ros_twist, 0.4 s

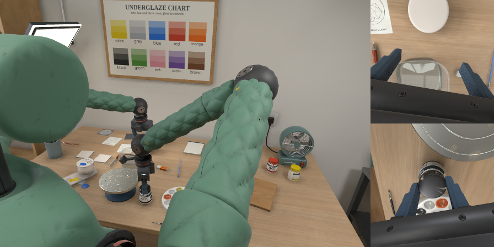R 617 173 832, 1 0 -100, 83 56 1, 45. L 913 374 882, 19 1 -98, 10 -99 1, 104. Base. Camera -60 -326 1501, 83 39 -40, 43 -90 2

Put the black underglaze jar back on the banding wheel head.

right_twist: {linear: {x: -0.003, y: 0.001, z: -0.019}, angular: {x: 0.00, y: 0.01, z: 0.00}}
right_gripper: {position: 0.066}
left_twist: {linear: {x: 0.183, y: 0.076, z: -0.084}, angular: {x: -0.06, y: 0.41, z: 0.13}}
left_gripper: {position: 0.104}
cmd_vel: {linear: {x: 0.000, y: 0.000}, angular: {z: 0.002}}
